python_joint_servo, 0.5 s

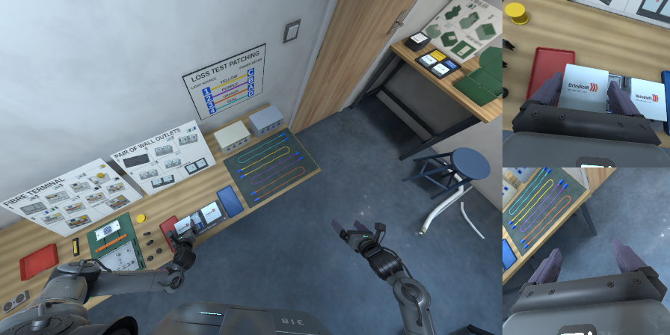R joints -48 24 24 119 -34 -23 -137, 291 -392 220, 63 12 -77, 3 -99 -14, 94. L joints 5 44 -99 87 68 -55 -103, 226 348 63, 57 40 -72, 58 -82 0, 85. Torso joints 687. Base. Camera 216 4 994, 36 3 -93, 8 -100 0
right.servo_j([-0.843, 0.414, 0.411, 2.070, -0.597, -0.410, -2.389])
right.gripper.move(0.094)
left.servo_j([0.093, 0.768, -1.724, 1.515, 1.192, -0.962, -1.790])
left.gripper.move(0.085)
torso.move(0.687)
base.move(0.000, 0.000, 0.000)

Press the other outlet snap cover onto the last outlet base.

left.servo_j([0.122, 0.692, -1.705, 1.468, 1.190, -1.028, -1.862])
left.gripper.move(0.075)
